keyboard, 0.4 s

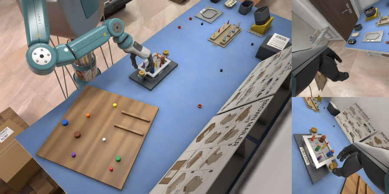R -18 758 781, 0 100 0, 97 0 -23, 34, tips 15 23 124, 23 71 125, 7 71 125. L 103 610 1517, 0 100 0, -95 0 -31, 26, tips 15 -18 124, 15 -75 125, 7 -43 74. Base. Camera 858, 0 78 63, 100 0 0

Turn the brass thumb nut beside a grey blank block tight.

R> f4 q5 x1
